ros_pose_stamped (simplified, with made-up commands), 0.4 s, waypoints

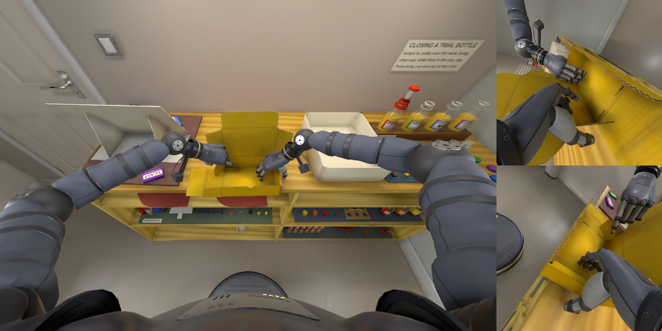R 535 -103 861, 1 -8 -100, -1 100 -8, 81, tips 15 -2 124, 22 94 126, 4 94 125, -13 96 122, -28 96 107. L 563 108 916, 44 -9 -89, 12 99 -4, 53, tips 15 0 125, 15 -93 126, 7 -43 74, -10 -40 66, -22 -39 59. Base. Head 0 52. Camera 125 0 1460, 62 0 -78, 0 -100 0
right_pose: {position: {x: 0.5346, y: -0.1027, z: 0.8610}, orientation: {x: -0.004, y: 0.999, z: -0.042, w: 0.003}}
right_gripper: {position: 0.0807}
right_thumb: {thumb_x: 0.0145, thumb_y: -0.0017, thumb_z: 0.1242}
right_index: {index_x: 0.0217, index_y: 0.0939, index_z: 0.1259}
right_middle: {middle_x: 0.0043, middle_y: 0.0940, middle_z: 0.1248}
right_ring: {ring_x: -0.0128, ring_y: 0.0957, ring_z: 0.1220}
right_little: {little_x: -0.0277, little_y: 0.0960, little_z: 0.1066}
left_pose: {position: {x: 0.5628, y: 0.1076, z: 0.9160}, orientation: {x: 0.055, y: 0.971, z: -0.035, w: 0.228}}
left_gripper: {position: 0.0530}
left_thumb: {thumb_x: 0.0152, thumb_y: 0.0000, thumb_z: 0.1246}
left_index: {index_x: 0.0153, index_y: -0.0928, index_z: 0.1257}
left_middle: {middle_x: 0.0065, middle_y: -0.0432, middle_z: 0.0738}
left_ring: {ring_x: -0.0098, ring_y: -0.0404, ring_z: 0.0662}
left_little: {little_x: -0.0215, little_y: -0.0394, little_z: 0.0594}
base: {forward: 0.0000, left: 0.0000, turn_left: 0.000}
head: {pan: 0.000, tilt: 0.902}

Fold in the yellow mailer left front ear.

right_pose: {position: {x: 0.5337, y: -0.1038, z: 0.8469}, orientation: {x: -0.004, y: 0.999, z: -0.046, w: 0.002}}
right_gripper: {position: 0.0815}
right_thumb: {thumb_x: 0.0146, thumb_y: -0.0024, thumb_z: 0.1249}
right_index: {index_x: 0.0208, index_y: 0.0953, index_z: 0.1248}
right_middle: {middle_x: 0.0040, middle_y: 0.0951, middle_z: 0.1250}
right_ring: {ring_x: -0.0128, ring_y: 0.0959, ring_z: 0.1220}
right_little: {little_x: -0.0280, little_y: 0.0956, little_z: 0.1064}
left_pose: {position: {x: 0.5619, y: 0.1076, z: 0.8988}, orientation: {x: 0.055, y: 0.971, z: -0.035, w: 0.228}}
left_gripper: {position: 0.0528}
left_thumb: {thumb_x: 0.0152, thumb_y: -0.0006, thumb_z: 0.1244}
left_index: {index_x: 0.0153, index_y: -0.0922, index_z: 0.1255}
left_middle: {middle_x: 0.0065, middle_y: -0.0439, middle_z: 0.0730}
left_ring: {ring_x: -0.0099, ring_y: -0.0404, ring_z: 0.0660}
left_little: {little_x: -0.0213, little_y: -0.0394, little_z: 0.0591}
head: {pan: 0.002, tilt: 0.901}
